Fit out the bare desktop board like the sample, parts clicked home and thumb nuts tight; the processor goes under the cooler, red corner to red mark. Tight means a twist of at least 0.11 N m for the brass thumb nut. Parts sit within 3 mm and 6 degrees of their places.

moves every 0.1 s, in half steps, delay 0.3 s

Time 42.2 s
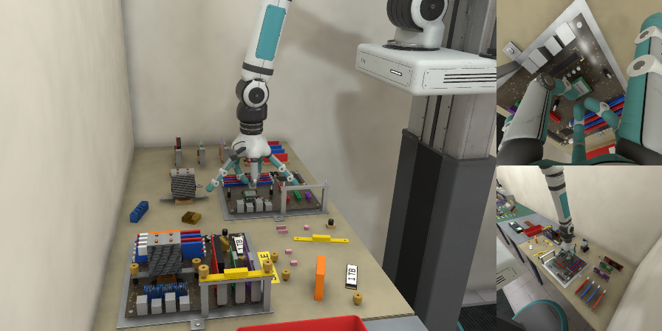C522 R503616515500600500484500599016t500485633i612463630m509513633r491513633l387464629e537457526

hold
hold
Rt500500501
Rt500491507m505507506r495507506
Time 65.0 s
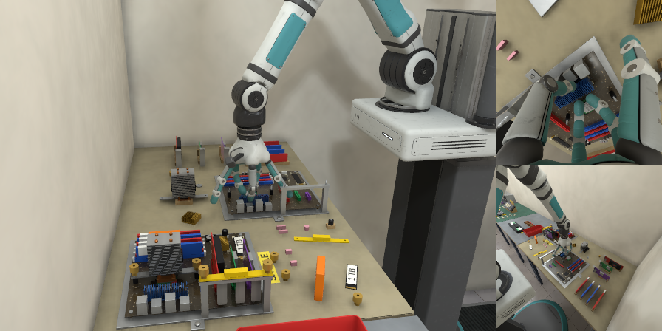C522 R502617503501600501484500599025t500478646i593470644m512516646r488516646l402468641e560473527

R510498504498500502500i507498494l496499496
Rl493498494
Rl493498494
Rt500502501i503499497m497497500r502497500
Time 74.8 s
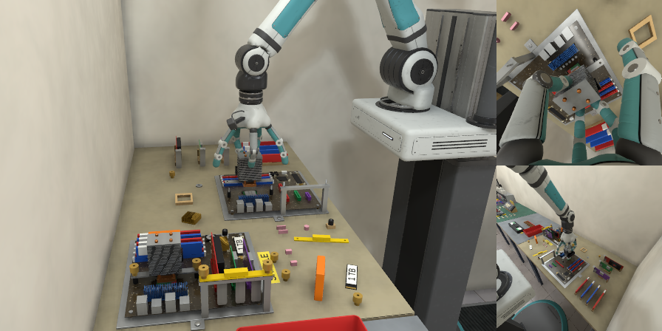C522 R503601517500600500485500599034t500468647i589471645m512518646r488518647l411471645e571465536

hold
Rr504480490
R500500502
R502502504502502498500
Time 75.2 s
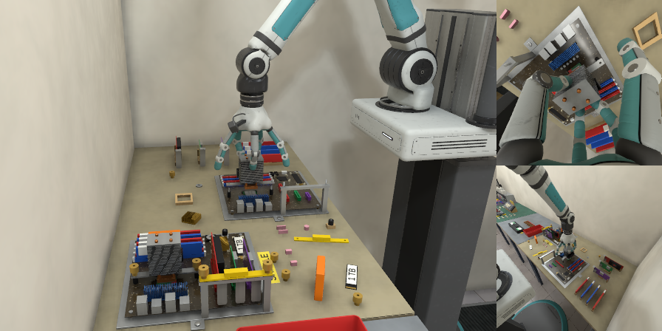C522 R503601517500600500485500599034t500468647i589471645m512518646r488518647l411471645e571465536

R502504504m497483492
R502506504500500500500
R502506504
R502506502
R500506502
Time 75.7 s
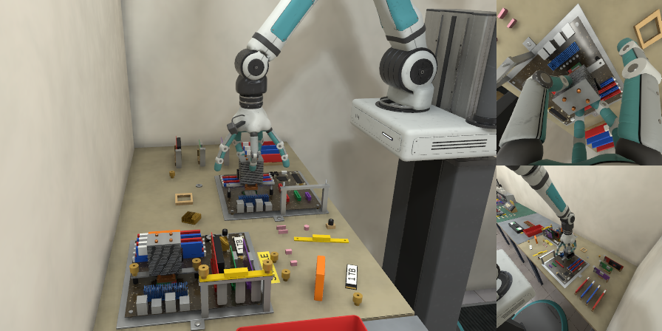C522 R503603517501600501485499599034t500468647i589471645m512518646r488518647l411471645e570466536

R500508502m498483492r504481490
R500498502
hold
hold
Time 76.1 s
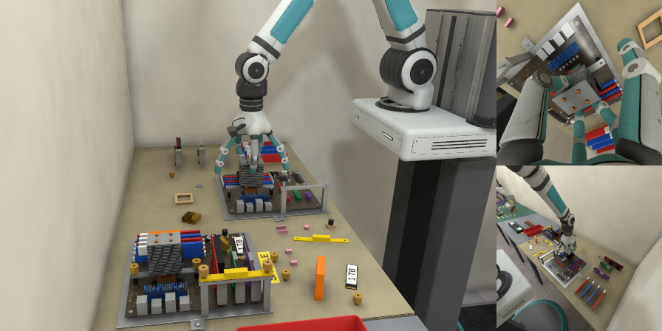C522 R504604517501600501485499599034t500468647i589471645m512518646r487518647l411471645e569466535

Rt500524488m500483493r504481491
hold
hold
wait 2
R500500502
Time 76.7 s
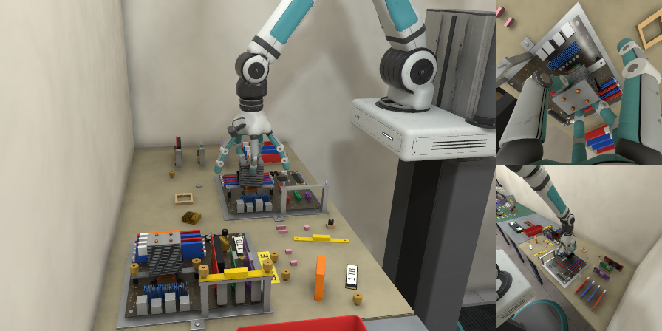C522 R503604517501600501485499599034t500468647i589471645m512517646r487517647l411471645e569466536

R500502502
hold
R500502502m501483493r503481490
hold
R500504502
hold
R502504502
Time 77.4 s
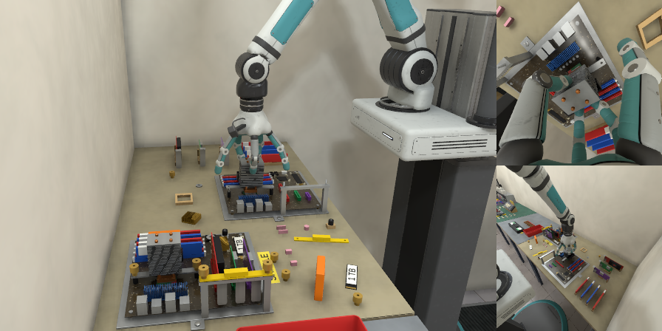C522 R504604517501600501485499599034t500468647i589471645m512517645r487517646l411471645e569466536

Rm502484494r502481491
hold
R500504502
R502504502
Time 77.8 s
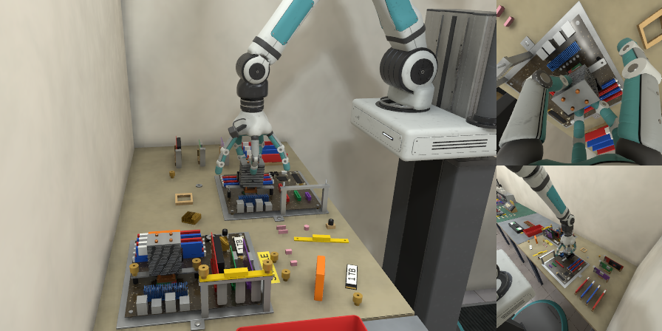C522 R504605517500600501485499599034t500467647i589471645m512517645r487517646l411471645e569466536

R502506502
hold
R500504502500500502500m503484495
R502504502498500502500
